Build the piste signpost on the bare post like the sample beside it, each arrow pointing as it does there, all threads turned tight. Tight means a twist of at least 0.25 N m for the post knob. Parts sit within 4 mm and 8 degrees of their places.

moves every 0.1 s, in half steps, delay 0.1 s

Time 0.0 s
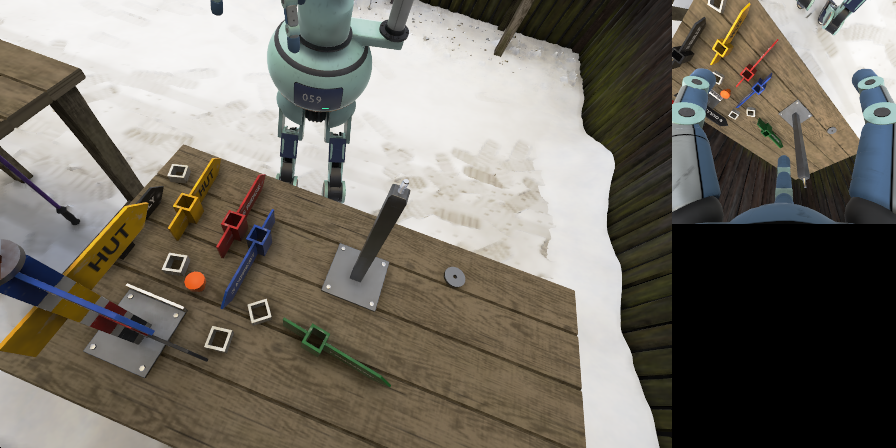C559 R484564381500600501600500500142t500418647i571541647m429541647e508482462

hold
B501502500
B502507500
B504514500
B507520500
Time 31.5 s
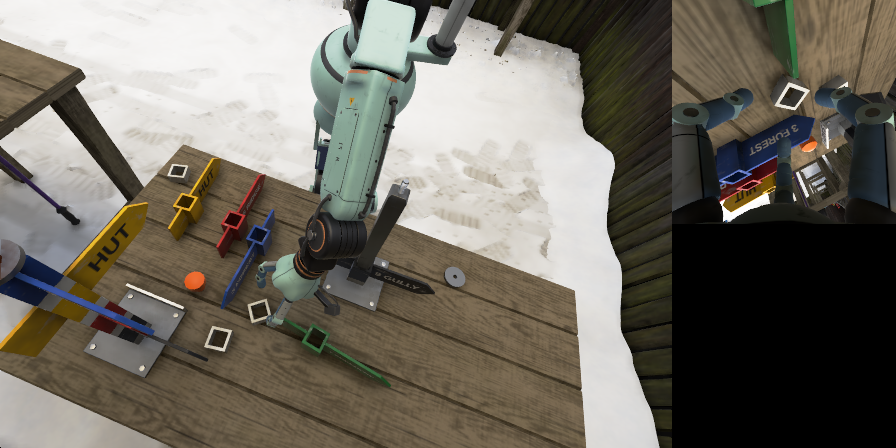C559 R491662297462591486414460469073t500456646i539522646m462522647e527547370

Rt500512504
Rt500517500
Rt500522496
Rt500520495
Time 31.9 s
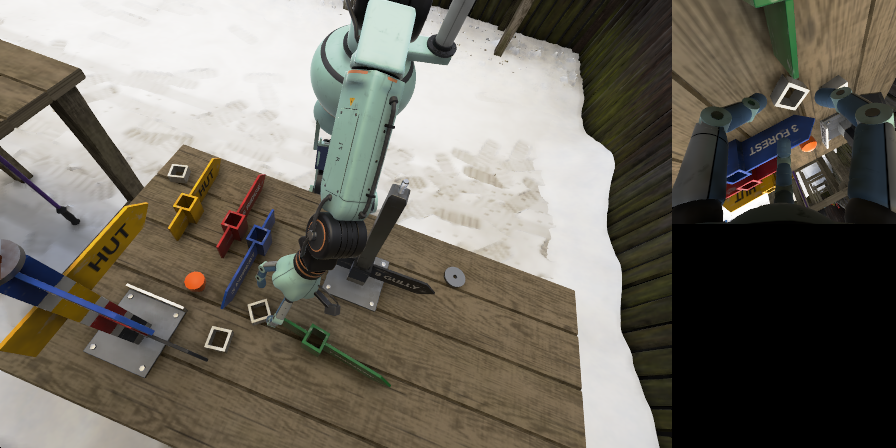C559 R491662297462591486414460468061t500474650i539522646m462522647e527547370

hold
hold
hold
R500506500
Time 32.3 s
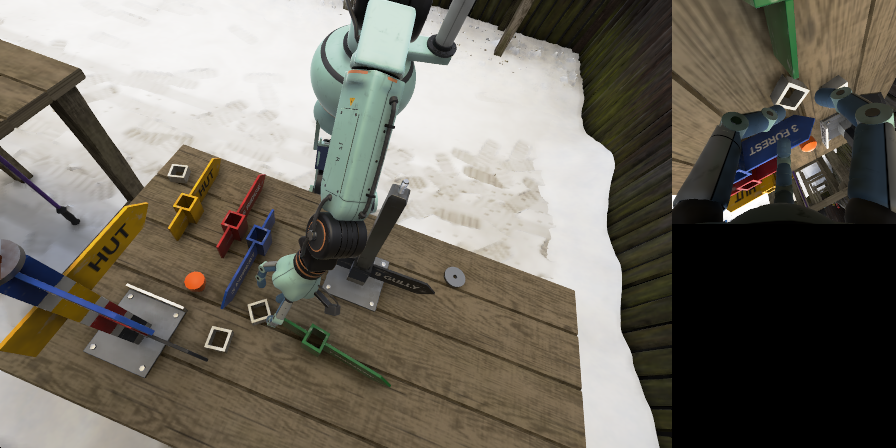C559 R491662297462591486414460468048t500493646i539522646m461522647e527547370

R498516501
R496530500
R493544499
R493552499
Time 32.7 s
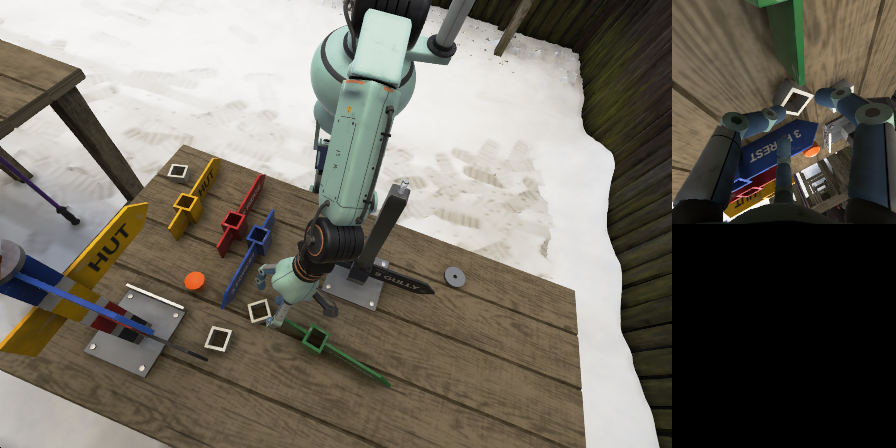C559 R490668297462591486414460468048t500493645i539522646m461522647e526552369

R490552498
R493540499
R496528500
R497512499
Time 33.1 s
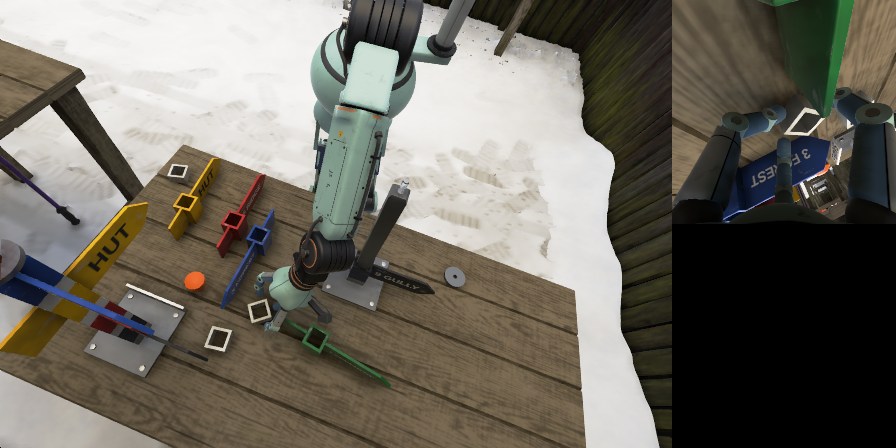C559 R489676297462591486414460468048t500494645i539522646m461522647e525558367

hold
hold
hold
Ri488493501m513493501
Rm512493501
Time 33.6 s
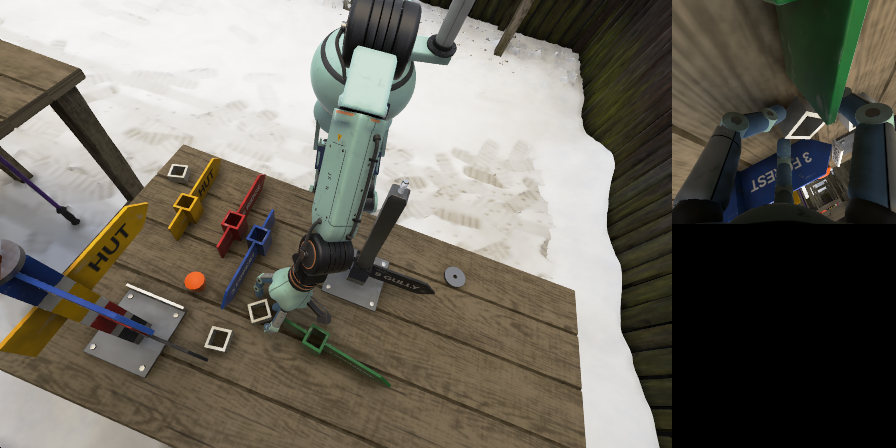C559 R488677297462591486414460468047t500494645i538522647m462522647e525560367

Ri488493501m513493500
Ri487493499m512493499
Ri486493498m514493498
Ri485493497m515493497
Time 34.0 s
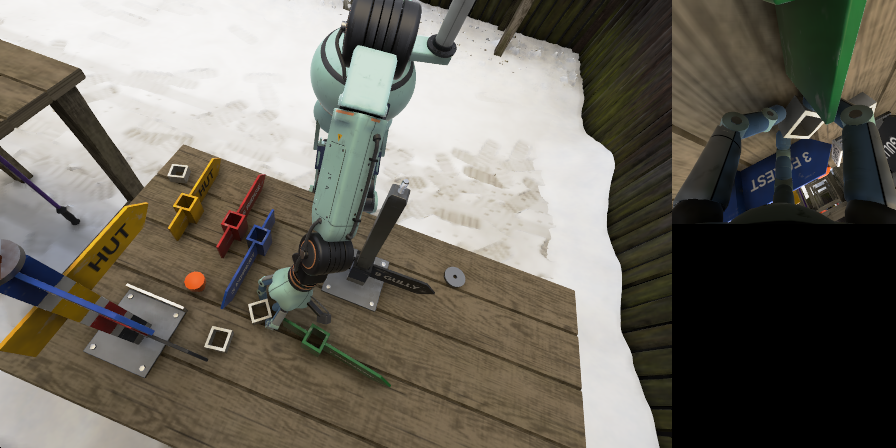C559 R488677297462591486414459469030t500494645i528515648m472514648e525560367

Ri485495497m515495497
Ri485497497
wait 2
R500488500
R502468499
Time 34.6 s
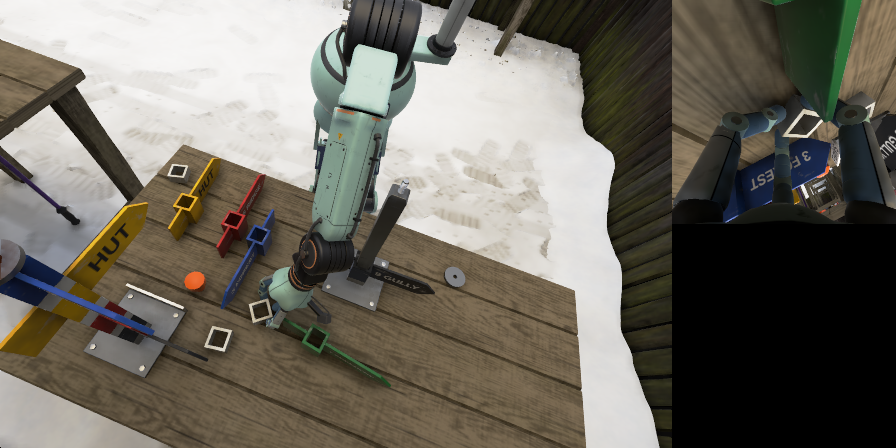C559 R488676297462591486414459468029t500494645i528513649m473512649e525559367

R502438499500504500500
R505414502500508500500
R511392504501514497500
R518380507503520497500
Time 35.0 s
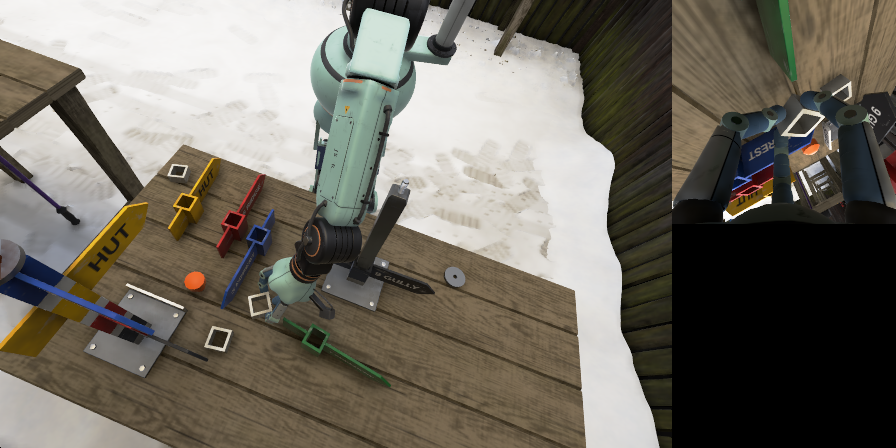C559 R489661297462591487413459472028t500494645i528512650m473511649e526549369

R529376512502524495500
R538376517502526495500
R544380520503528497500
R551382522503526497500
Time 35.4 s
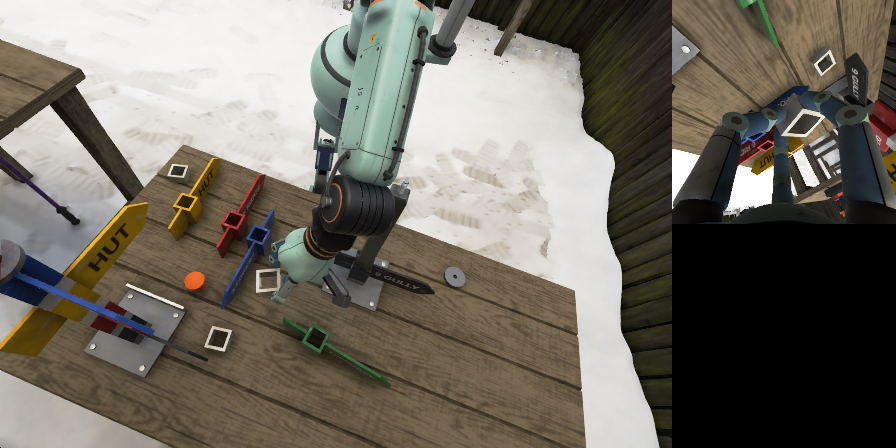C559 R496634300463593495408463488028t500494645i528513650m473511649e530532375

R557388521504524498500
R561386521504522500500
R566390522503520503500
R566392522503518507500
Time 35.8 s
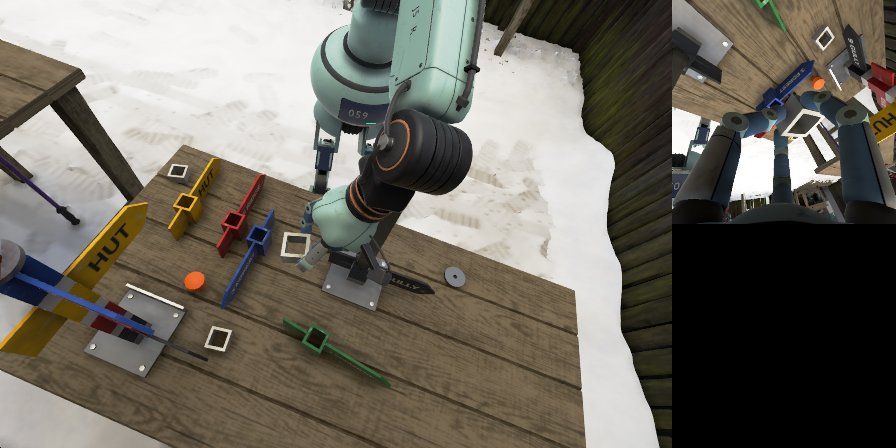C559 R508610305463593502407463503028t500494645i528513650m473511649e536519383

R565390520501518508500
R566390522501520506500
R571394524500520504500
R576404526498520501500
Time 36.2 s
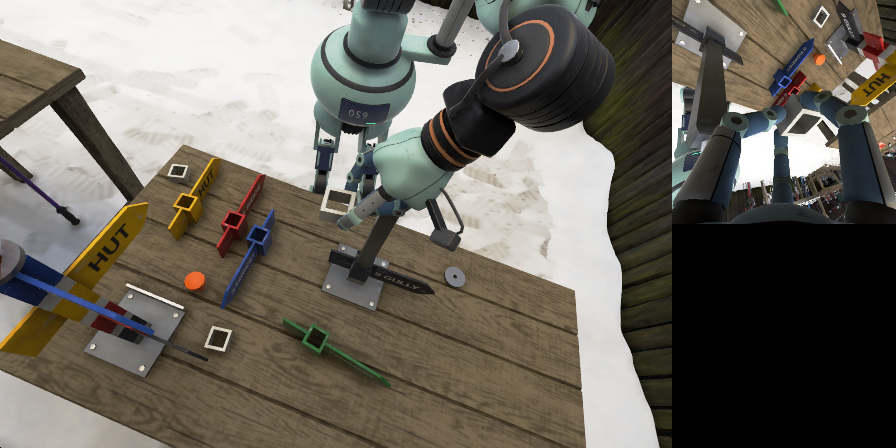C559 R522585310459591508410458516028t500494645i528513650m473511649e543511390

R584432527499520498500
R586462524501518497500
R572486517502514499500
R547502508502508499500
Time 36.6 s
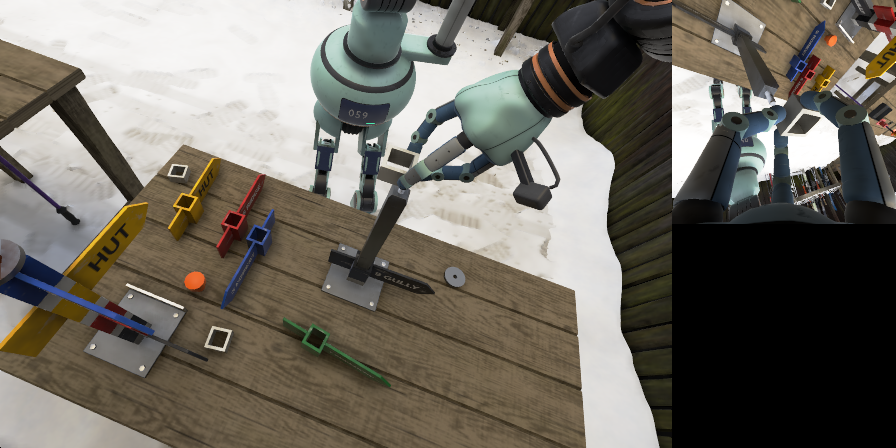C559 R540572316461591512413459528028t500494645i528513650m473511649e550507394

R523506503
R507502501500502500500
hold
hold
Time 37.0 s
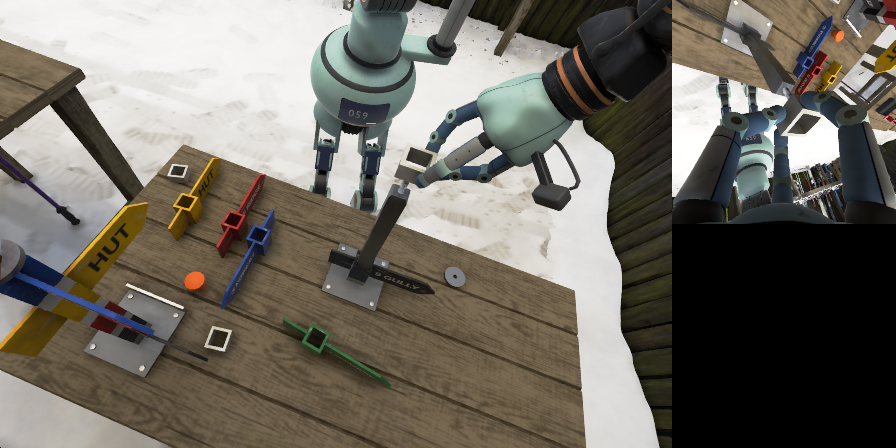C559 R545573317461591514414459531028t500494645i528513650m473511649e552508393

R499510498
R499522498501498502500
R499540498503496503500
R499552498503494503500
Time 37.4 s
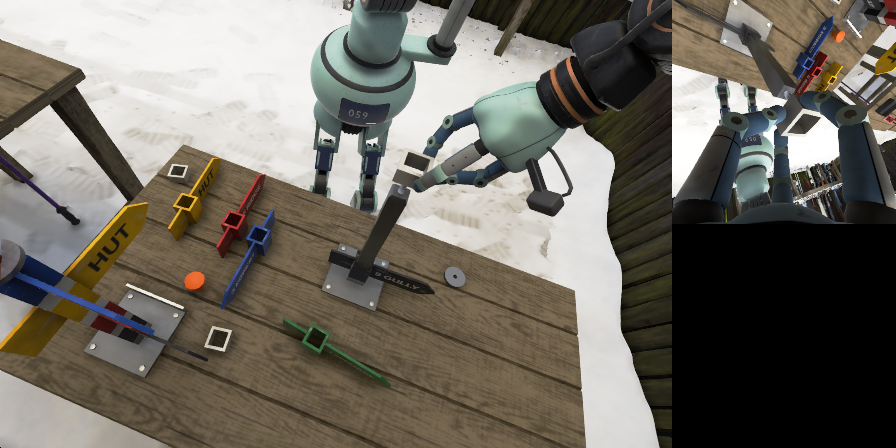C559 R545576317460591514414458530028t500494645i528513650m473511649e552509393

R499548498
R500538500
R500532500
R498536501
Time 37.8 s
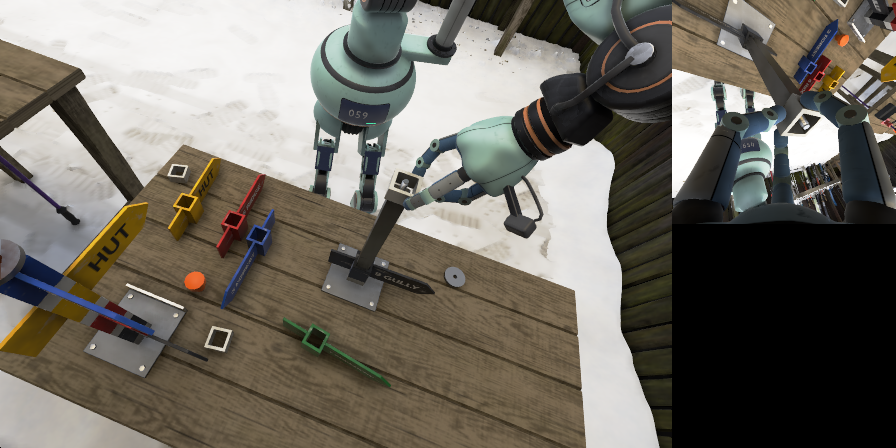C559 R545586317459590514414457527028t500494645i528513650m473511649e553511391

R500550500
R500566500
R500582500
R500594500
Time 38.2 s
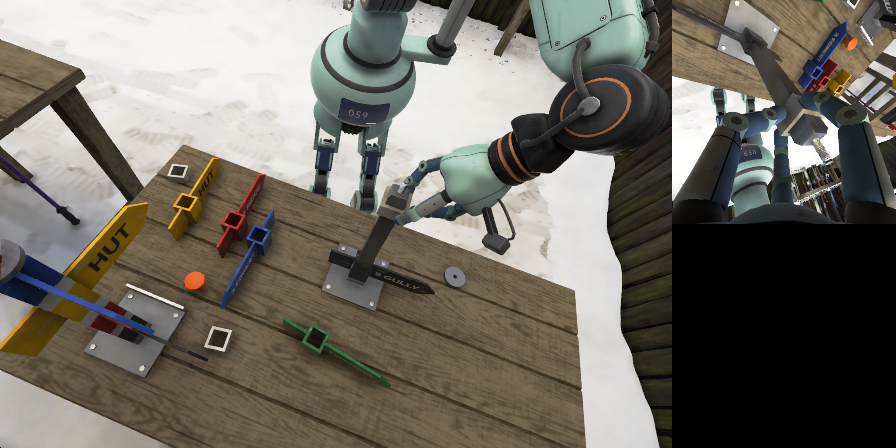C559 R544599317459590514414457527028t500494645i528513650m473511650e553513389

R500596500
R500596500
R500596500
R502598499
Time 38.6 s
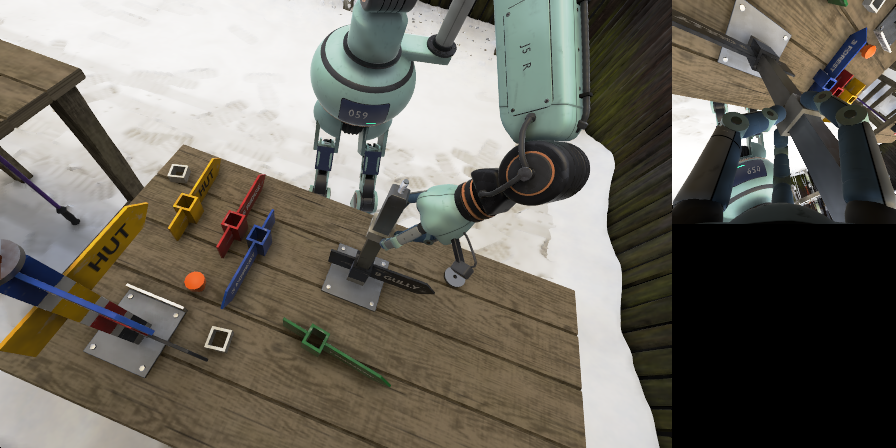C559 R544620317459590514414457527028t500494645i528513650m473511649e554520383

R502596499
R501596502
R500586500
R500572500
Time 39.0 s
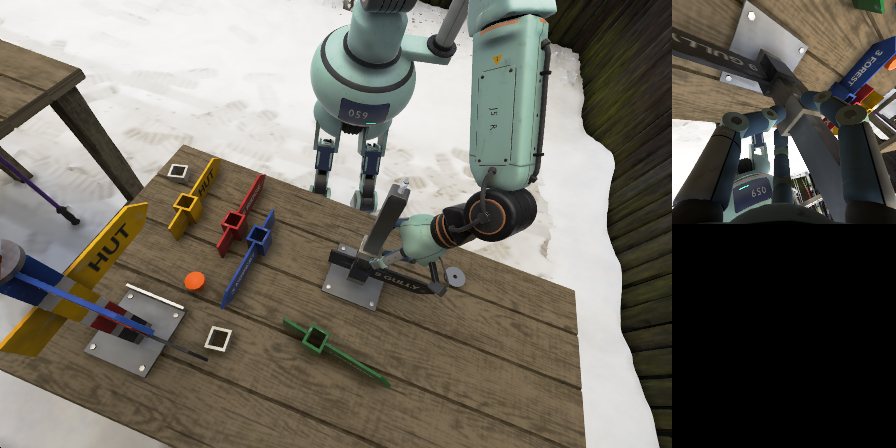C559 R544641317459590515414457527028t500494645i528513650m473511650e556531376

R501554502
R500534500
R500516500
hold
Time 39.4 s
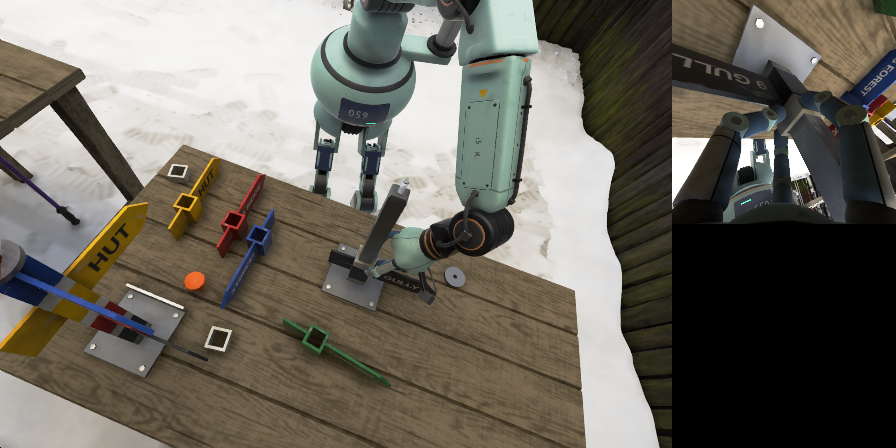C559 R544652317459590514414457527028t500494645i528513650m473511650e556539373

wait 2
Ri514508500m486508500
hold
Ri515508500m485508500
Ri509506498m491507498
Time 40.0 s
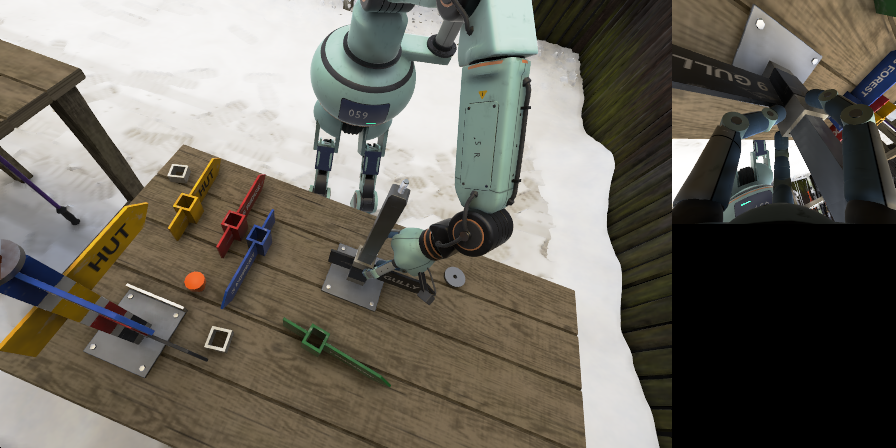C559 R544652317459590514414457527040t500494645i535518650m465516650e556539373

Ri501503498m499504498
Ri498501498m502502498
Ri497500498
Rm502500499
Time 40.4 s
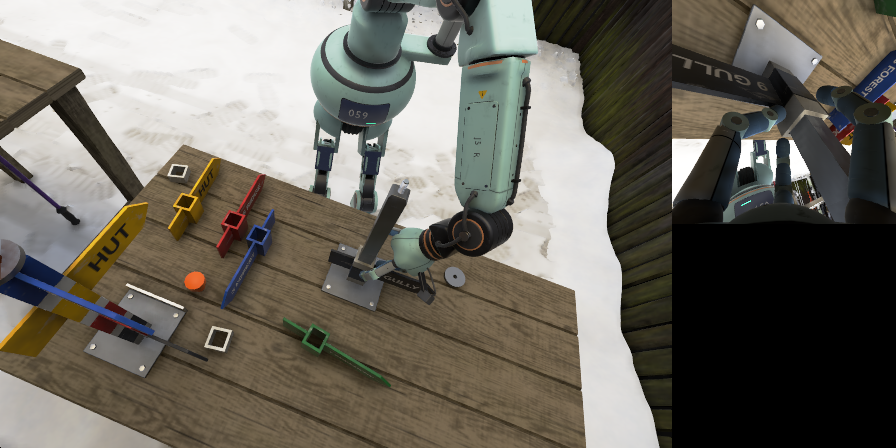C559 R544652317459590514414457527049t500494645i540522647m460522647e556539373

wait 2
R507486497t500475502i494497500m506497500
R515468494500498500500t500470501
R523440492500492500500t500474500
R528414494499486498500
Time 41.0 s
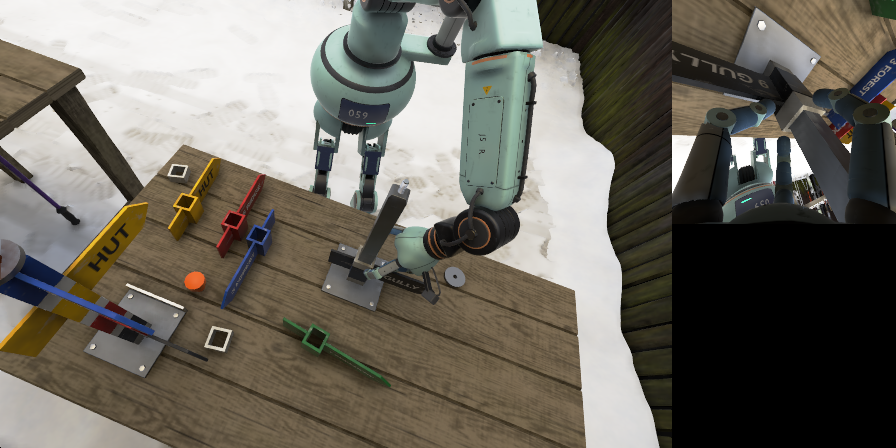C559 R546649316459590514414457527056t500474647i536520647m465520647e557537374

R529394501499474498500
R524380509499462498500
R519376518497454499500
R514378527497450499500
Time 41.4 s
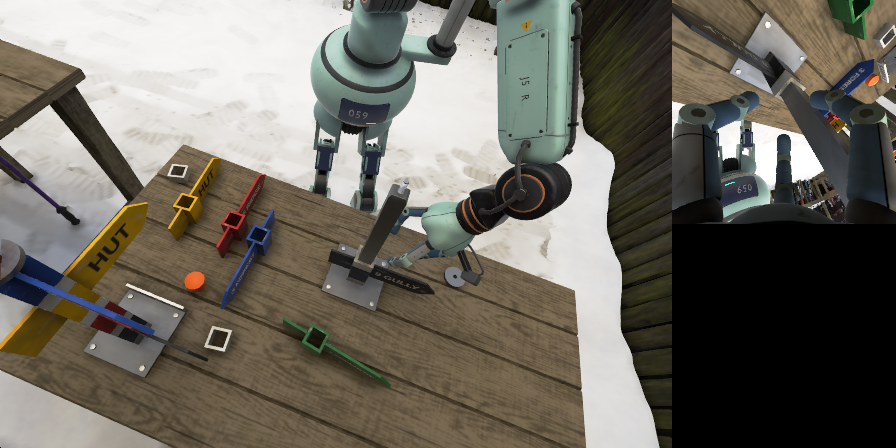C559 R552623316459591502409459506061t500462647i534519647m467519647e558516387

R507386536498446501500
R502394545499444503500
R494408553500444504500
R488420558501442506500
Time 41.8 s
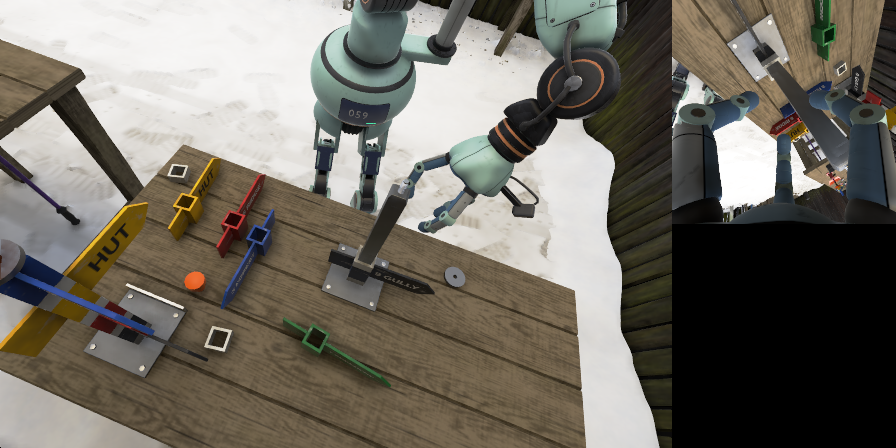C559 R554601323461591486413458474061t500462646i534519647m467519647e555500403

R480436561502442510500
R474452561505442511500
R462474560507442512500
R452494555511446515500
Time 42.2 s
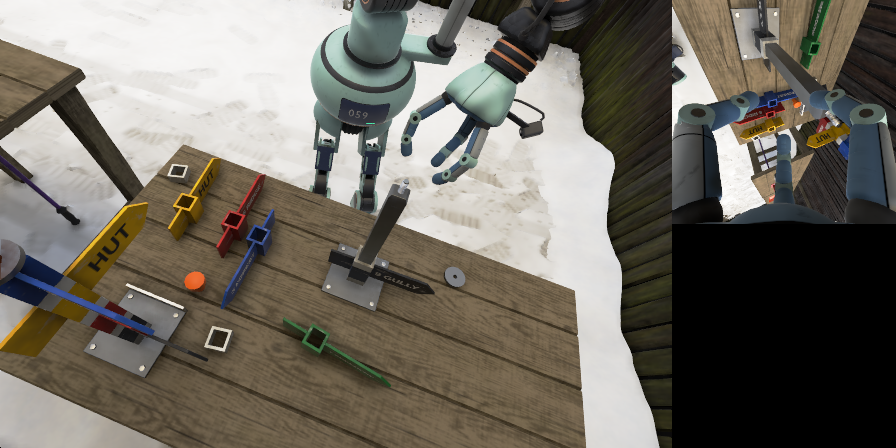C559 R549587336465589469436454439061t500462646i534519647m467519647e547487426

R441516549513448516500
R434536539515452515500
R425550532518454516500
R418560527520456517500
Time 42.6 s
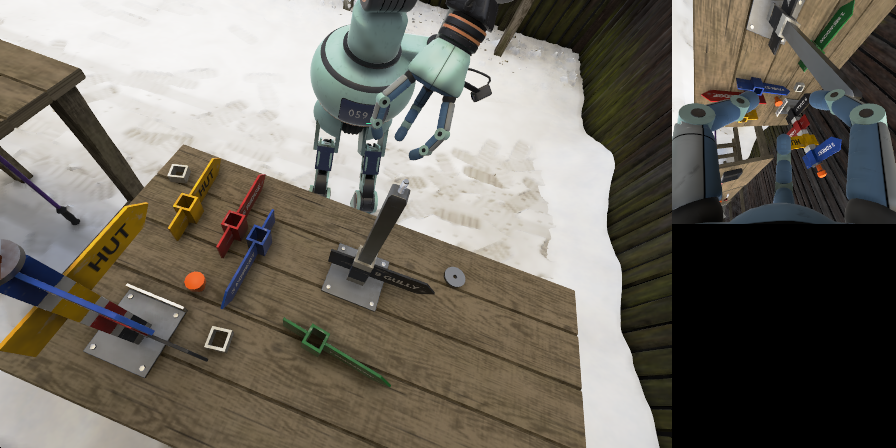C559 R537590347469588464471455416061t500462646i534519647m467519647e543484438

R415566521520456515500
R417570518519456514500
R417570520519454514500
R421568519516454513500
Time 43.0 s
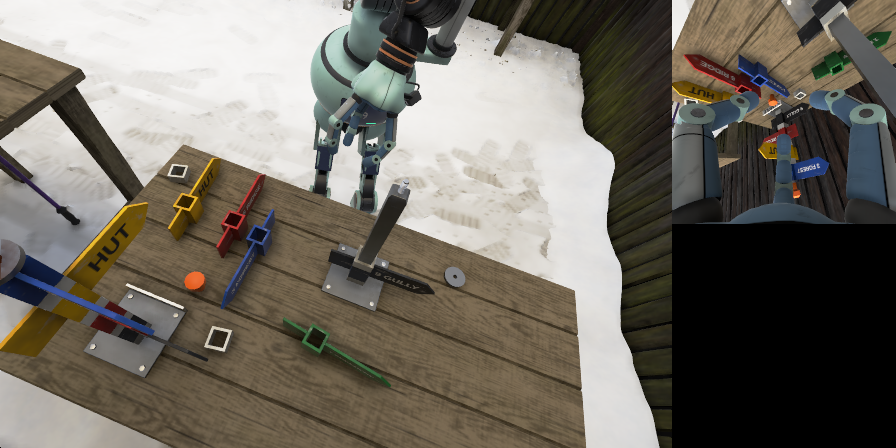C559 R519604352471590466507467406061t500462646i534519647m467519647e541485433

R419570519516450513500
R424568520516450511500
R424564520514450512500
R424562520514450512500
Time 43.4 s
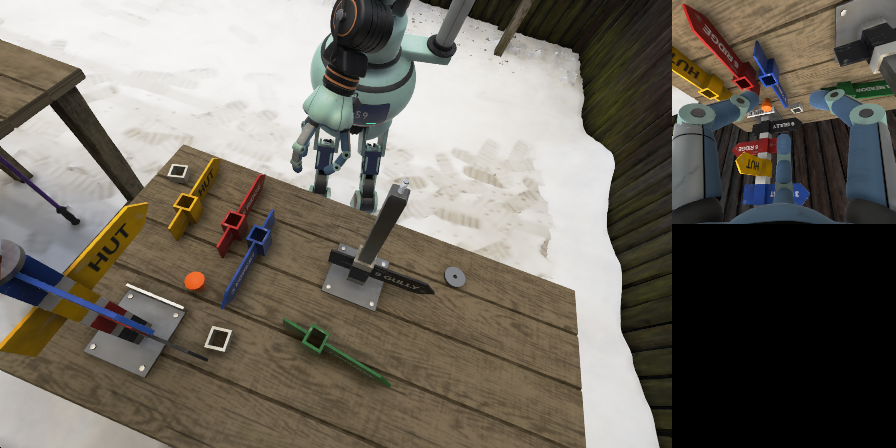C559 R501620356476592468544480412061t500462646i534519647m467519647e533490421

R422562521513448510500
R420558521511448510500
R419558524509448511500
R421562523509450511500
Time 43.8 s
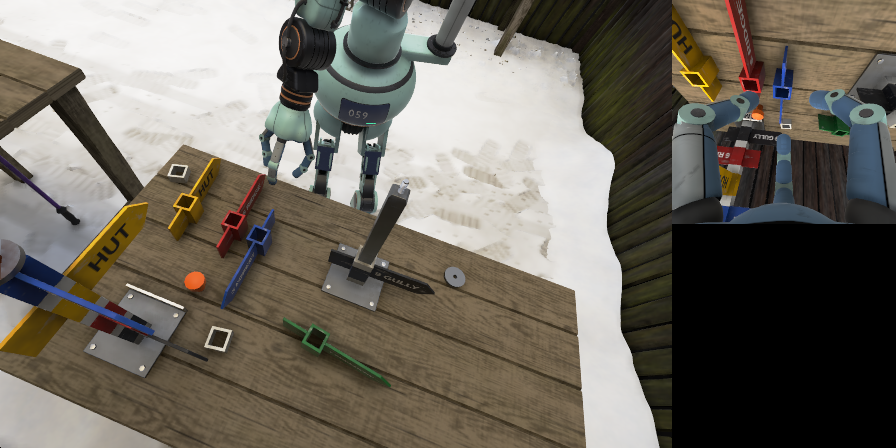C559 R485634360483593468575492435061t500462646i534519647m467519647e520497411

R428564520509456511500
R435564517508462509500
R456554508505474507500
R477540501503486503500
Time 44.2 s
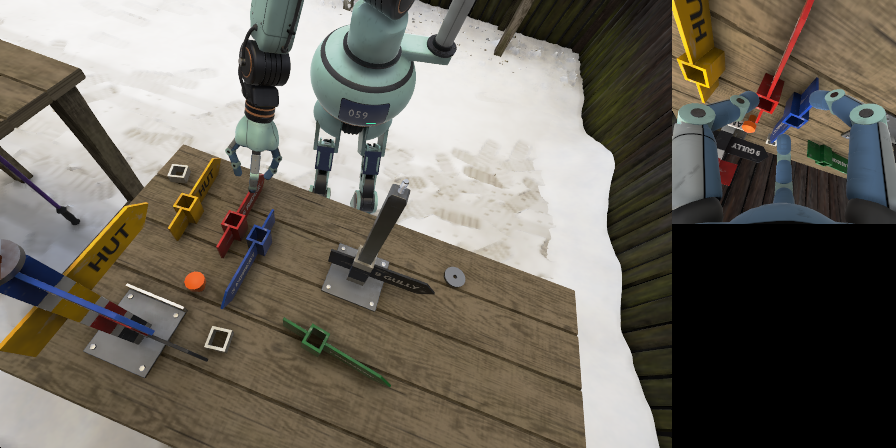C559 R469648365487594469593501464061t500462646i534519647m467519647e503508404

R492520497
hold
hold
hold
